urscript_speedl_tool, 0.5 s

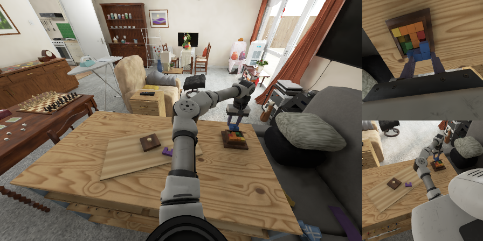R 307 466 547, -1 100 0, -99 -1 12, 40. Base. Camera 575, 0 63 78, 100 0 0

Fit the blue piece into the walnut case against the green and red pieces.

speedl(in_tool([-0.001, -0.006, 0.008, 0.00, 0.00, 0.00]), a=5)
rq_move(177)
set_base([0.000, 0.000, 0.000])
